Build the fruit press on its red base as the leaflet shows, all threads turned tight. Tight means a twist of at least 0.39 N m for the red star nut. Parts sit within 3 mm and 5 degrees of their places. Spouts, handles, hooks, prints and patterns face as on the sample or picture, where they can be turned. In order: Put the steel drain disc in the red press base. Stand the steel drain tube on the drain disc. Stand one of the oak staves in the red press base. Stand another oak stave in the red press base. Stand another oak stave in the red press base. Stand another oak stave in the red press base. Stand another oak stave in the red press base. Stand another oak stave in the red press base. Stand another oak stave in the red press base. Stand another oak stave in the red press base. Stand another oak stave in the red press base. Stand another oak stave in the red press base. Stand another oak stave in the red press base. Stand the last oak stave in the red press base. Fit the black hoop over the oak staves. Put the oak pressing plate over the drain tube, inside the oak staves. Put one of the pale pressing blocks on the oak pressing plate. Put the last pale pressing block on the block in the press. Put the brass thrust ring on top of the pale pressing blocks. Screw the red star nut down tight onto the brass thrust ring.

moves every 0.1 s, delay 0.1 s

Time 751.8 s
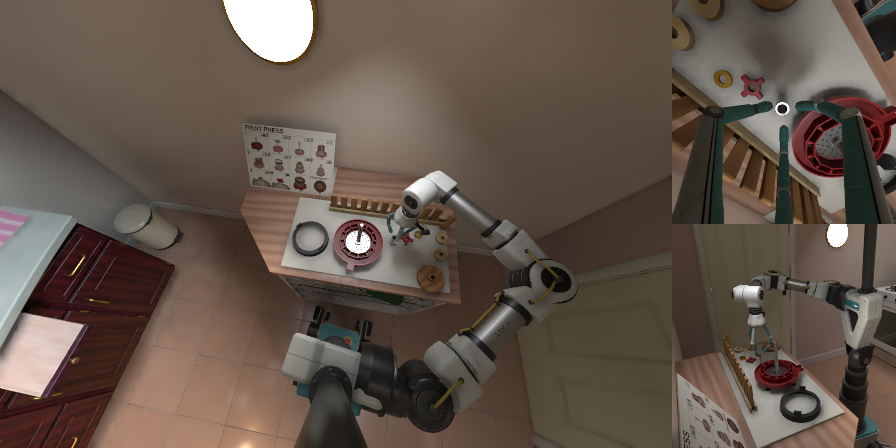C563 R557712346500600499401500485040t500473700i523514699m477513699e619638283

R501515501
R501521501501499500500
R500520500t500504500i498498500m502499500
R499515499t500509500i493496500m507496500
R499508499t500513500i490494500m510494500
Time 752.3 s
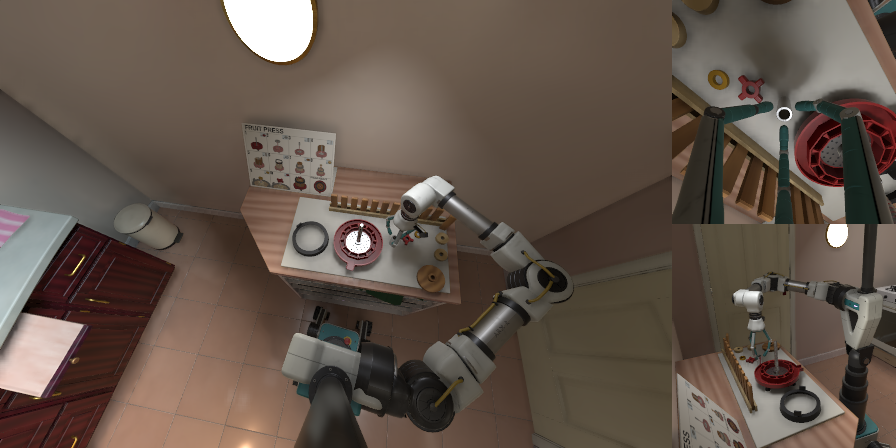C563 R558719346500600500401500485034t500478700i521512699m479512699e620641283

Rt500506500i490494500m510495500
R499500499i496497500m504498500
Rt500505498i495497498m504497498
Rt500511497i490495496m510494496
Rt500515495i484492494m516491494
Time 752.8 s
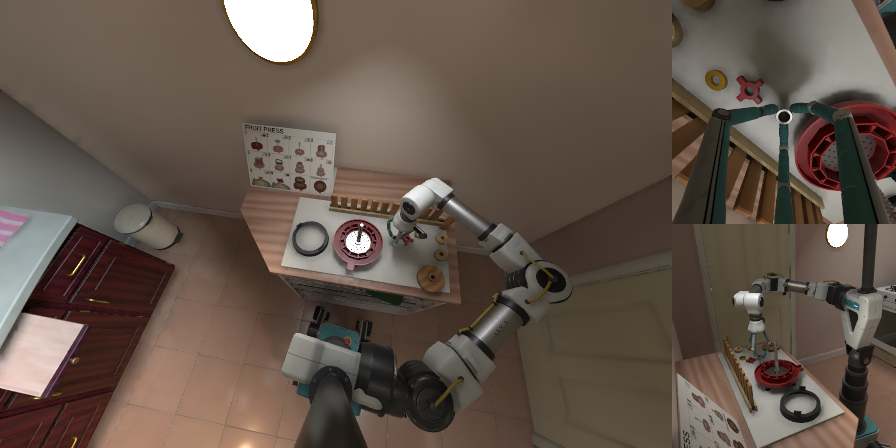C563 R558720346500600500401500485021t500484700i515508700m484509700e620642283

Ri484492494m516491494
Rt500512496
R498498499m516490493
R498489499
R498477499
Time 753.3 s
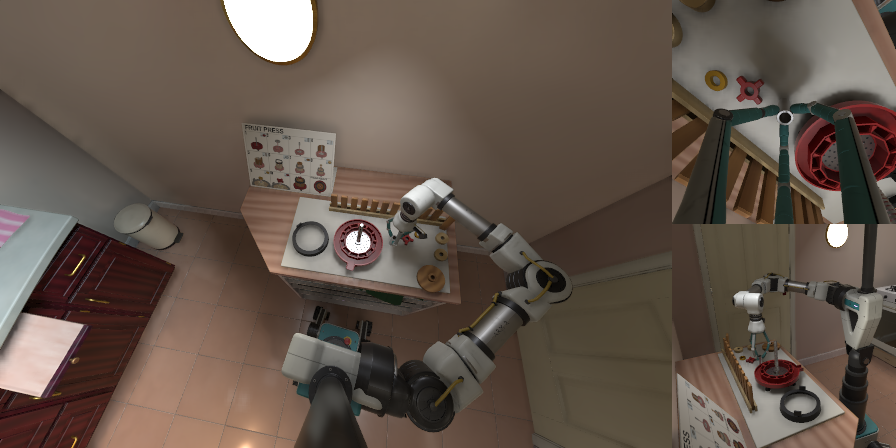C563 R558719346500600500401500485020t500486699i515509700m485509699e620642283

R497459500
R496445500
R493435499e493471499
R490431499e490468501
R484430498e486467504
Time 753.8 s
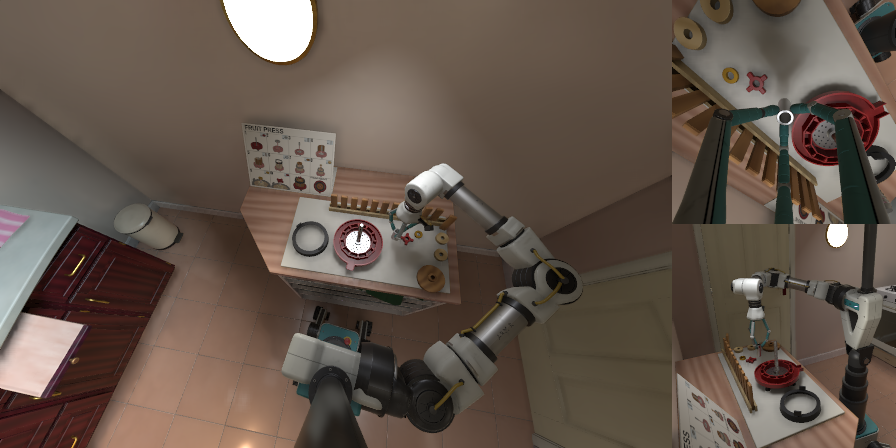C563 R556697346500600501401500485020t500486699i515509700m485509699e618631282

R478432498e482469508
R467439497i483492494e477470512
R456448497
R445461496
R438472496
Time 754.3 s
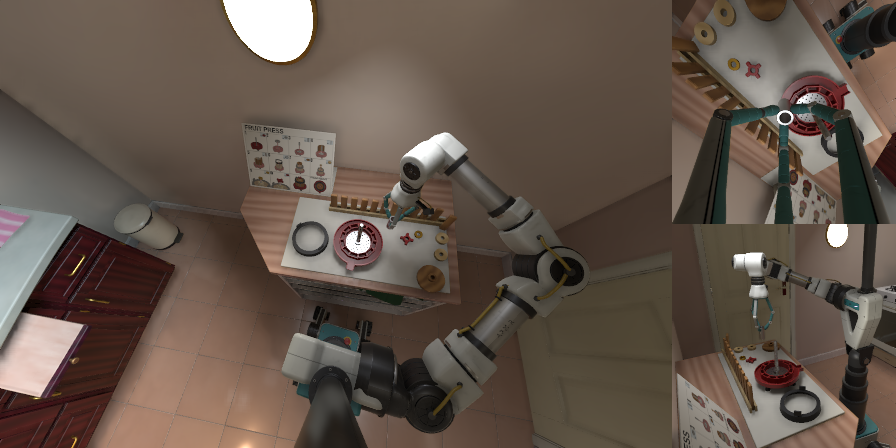C563 R542673345500600500401500485020t500486699i515509700m485509699e607618288

R439482495
R445487496
R459490496
R471493497
R485495498
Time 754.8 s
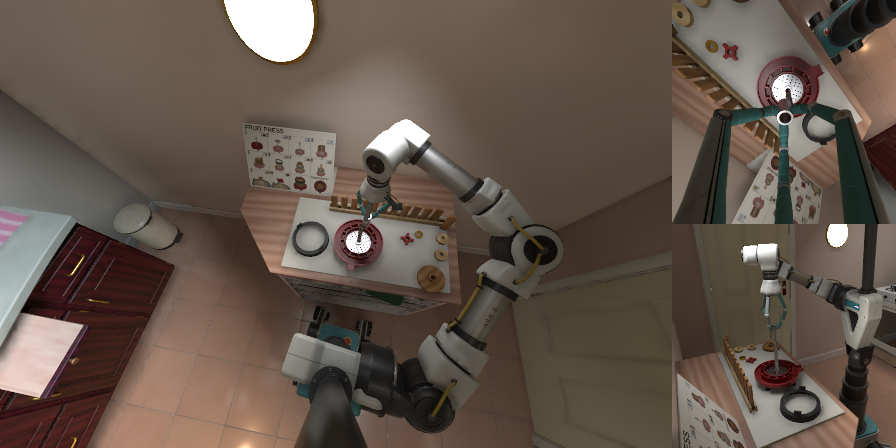C563 R522667343501600500401501485020t500486699i515509700m484509699e594613296

Rt500511497m517491494
hold
hold
hold
R498499499
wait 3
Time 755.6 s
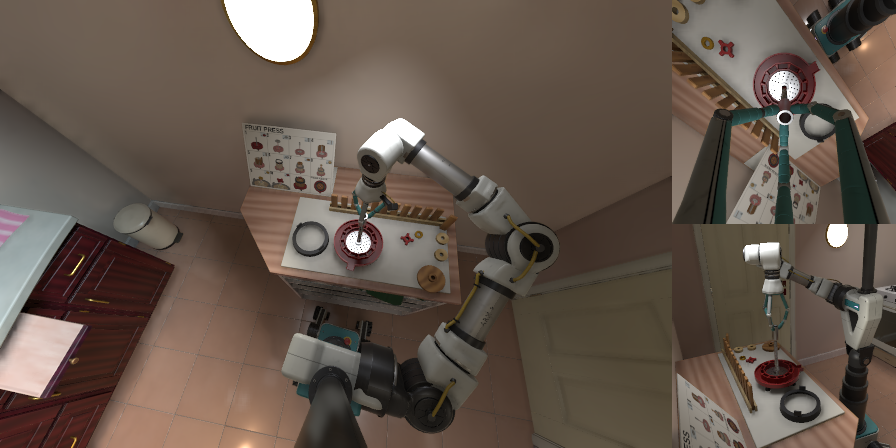C563 R520667343500600500401500485020t500486699i515509700m485509699e593612296

R499503499
R500508499499500500500i483493493
R500513499
R500516499
R499522499
R499530499
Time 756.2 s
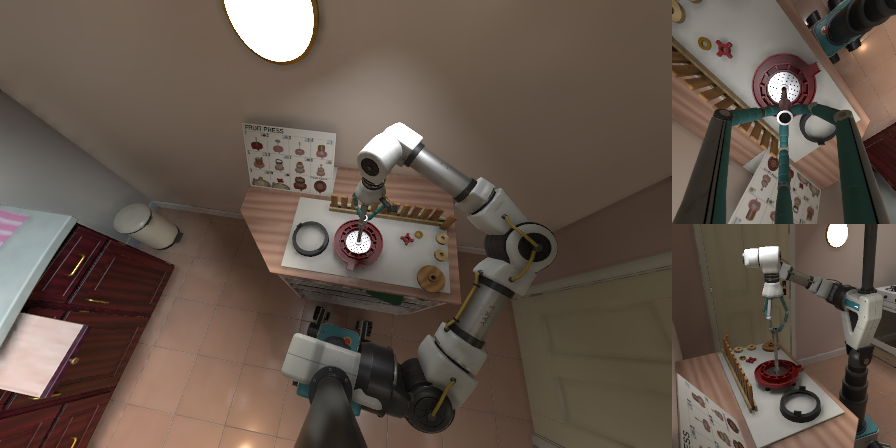C563 R520672343500600499401500485020t500486699i514510699m485509699e595615297

R499540499
R499548499i484491494m517492494
R499552499
R499553499
R499547499
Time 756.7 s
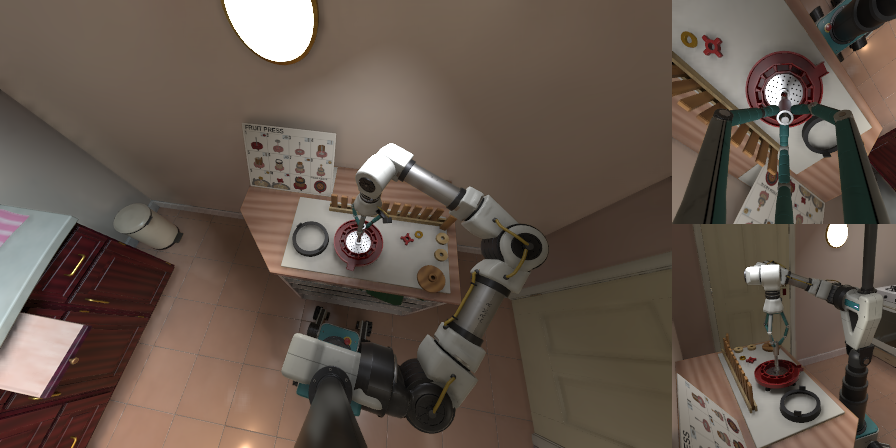C563 R521691343500600499401500485020t500486699i514510699m485509699e597625300

R499540499e505518503
R499529499
R498521498
R498511499
hold
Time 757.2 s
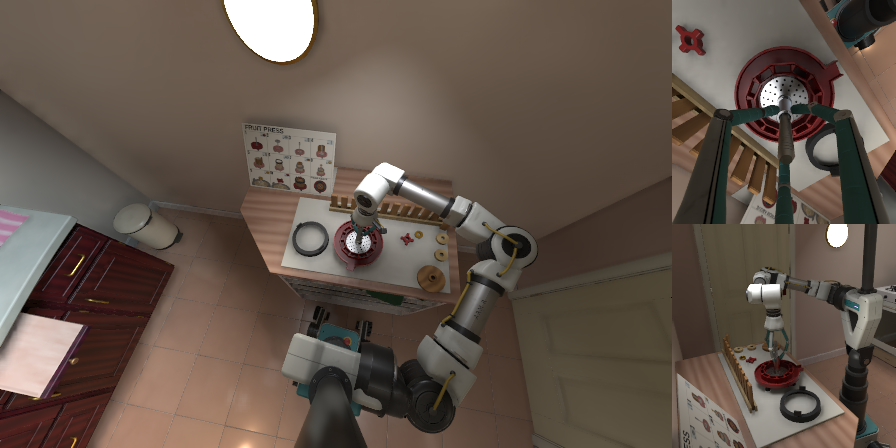C563 R521706343500600499401500485020t500486699i514510699m485509699e598630301

hold
hold
R499499499t500508497i488493495m513493495
R499500499t500503499i496498499m504498499
Rt500499500i500501500m499500500
R499498499t500499500i501501500m499501500
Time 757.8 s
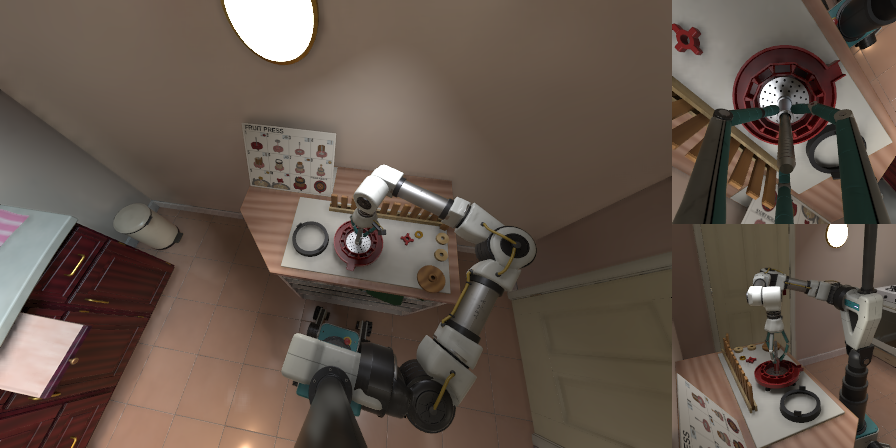C563 R521707343500600500401500485022t500485699i516510699m484510700e598631301

R499490499t500498500i501501500m499501500
R499480499t500498500i502501500m498501500
R499469499t500493500i505502500m495502500
R499463499t500492500i505502500m495502500
R498459500i503501500m498501500
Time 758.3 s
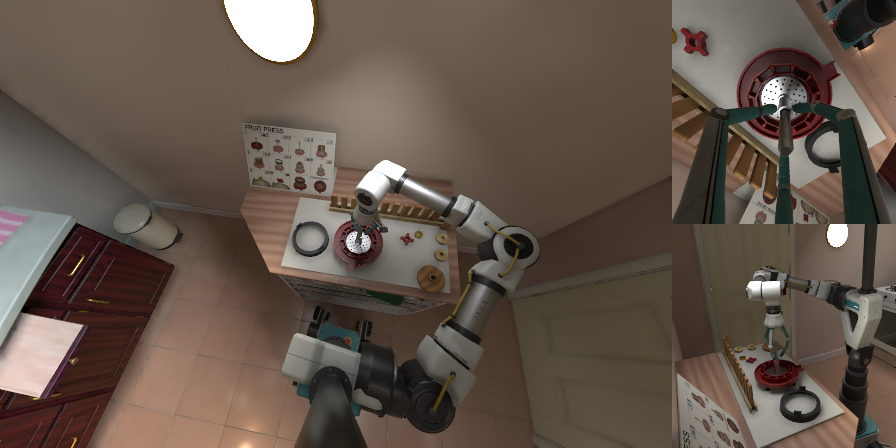C563 R521698343500600500401500485034t500478699i520513700m479512700e598627300

R499459500
R498459499
R498459500500499500500t500498500i502501500m498501500
R495463504500494500500
R492469512500487500500
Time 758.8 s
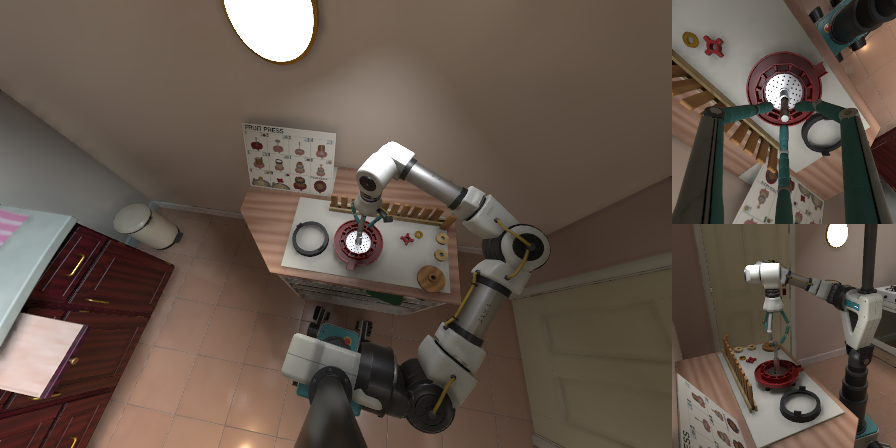C563 R520681344500600500401500483040t500474699i522514700m477513700e596619298

R487481520500481500500i501500500
R483491527500478500500
R481500531501477500500
R480505532501476500500
R481508532501476500500
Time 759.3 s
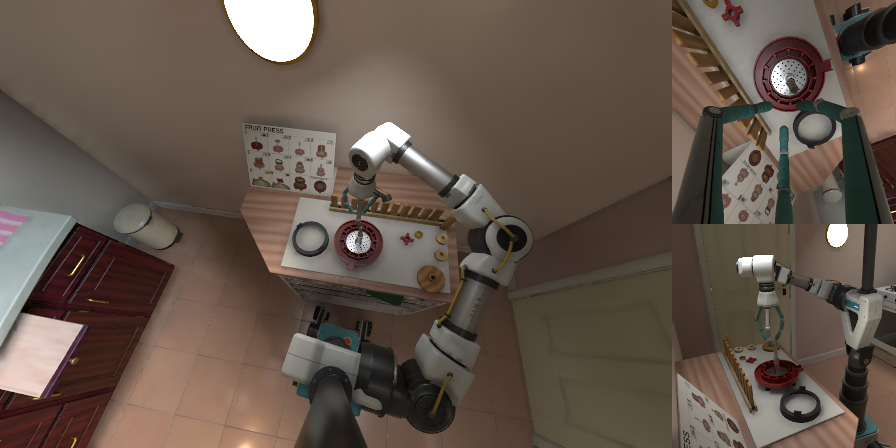C563 R514677355499600499412499453041t500473699i523514700m477514700e586620304

R481509531501476500500
R481510531501476500500
R481511530501476500500
R481511530501476500500
R482512530501476500500
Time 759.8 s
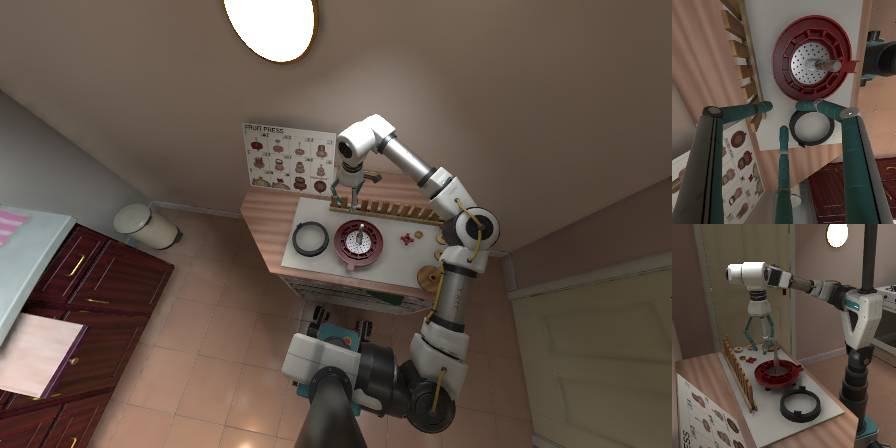C563 R507682368499600499434499425041t500473699i523514700m477514700e573624311

R482512531501476500500
R482513530501476500500
R482515529501476500500
R482517528502476500500
R483519526502477500500
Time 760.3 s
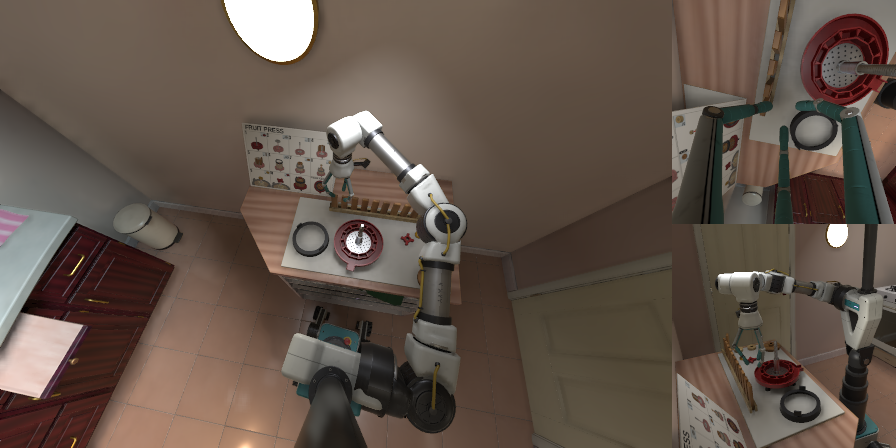C563 R499688381499600499465499406041t500473699i523514700m477514700e559629316

R485522524501479500500
R489521517501485500500
R493518510
R497511504
hold
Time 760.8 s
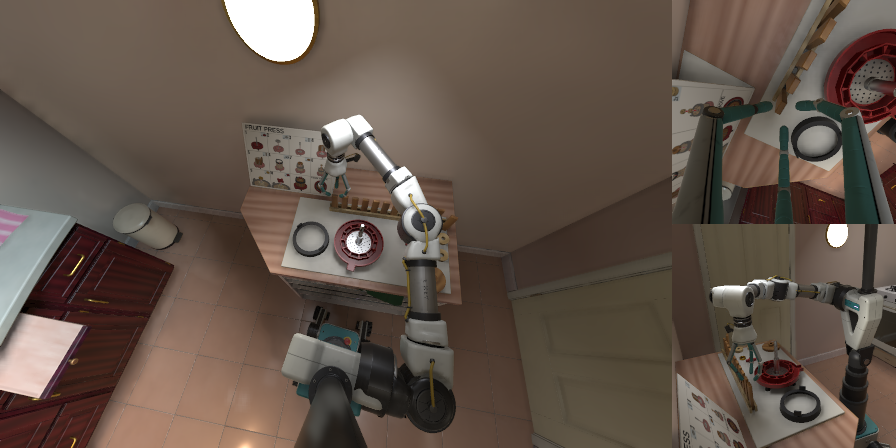C563 R496697388499600500484500401041t500473699i523514700m477514700e551635318

hold
hold
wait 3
R497508499500500499500
R496516498
R496523498
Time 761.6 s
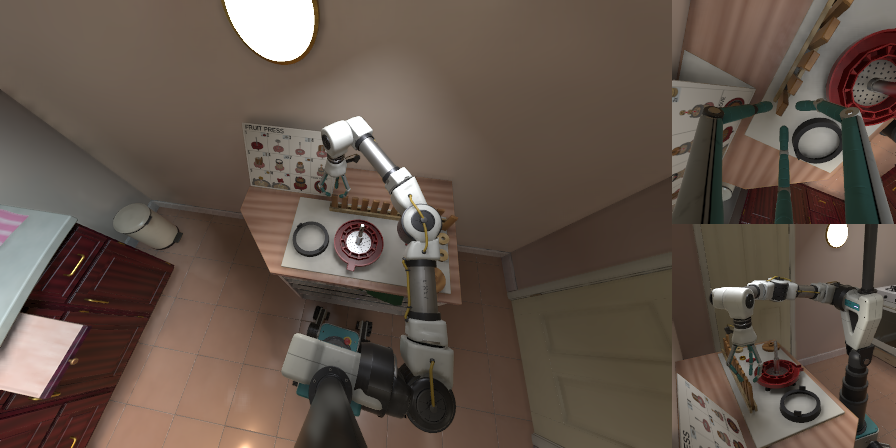C563 R495698389500600500484500401041t500473699i523514700m477514700e551636319

R497522499t500503500i497498500m503498500
R499515499t500508500i493496500m508495500
R499508499t500512500i489494500m511494500
R499503499t500512500i489494500m511494500
Rt500502499i497498499m503498499
